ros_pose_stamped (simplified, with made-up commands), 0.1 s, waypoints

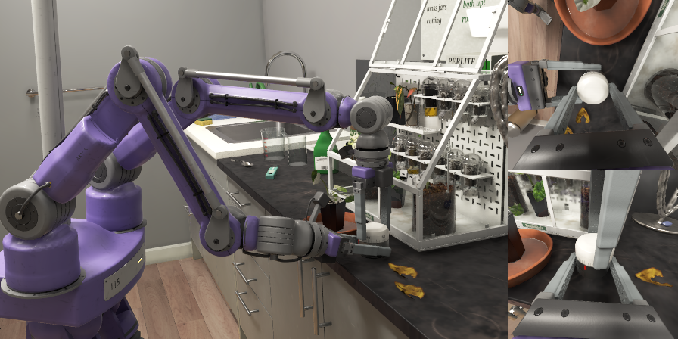R 641 -48 902, 76 57 -31, 60 -80 0, 61. L 642 -49 939, 0 0 -100, 68 73 0, 61. Camera 630 -1161 1340, -20 95 -23, 98 19 -7
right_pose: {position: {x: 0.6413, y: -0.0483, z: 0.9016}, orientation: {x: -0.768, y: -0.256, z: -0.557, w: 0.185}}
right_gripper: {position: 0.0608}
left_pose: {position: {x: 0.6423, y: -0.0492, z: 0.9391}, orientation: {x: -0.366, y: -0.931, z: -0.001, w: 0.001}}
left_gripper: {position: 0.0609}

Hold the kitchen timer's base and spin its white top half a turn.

right_pose: {position: {x: 0.6420, y: -0.0485, z: 0.9019}, orientation: {x: -0.768, y: -0.253, z: -0.559, w: 0.186}}
right_gripper: {position: 0.0798}
left_pose: {position: {x: 0.6422, y: -0.0486, z: 0.9392}, orientation: {x: -0.360, y: -0.933, z: -0.001, w: 0.001}}
left_gripper: {position: 0.0799}
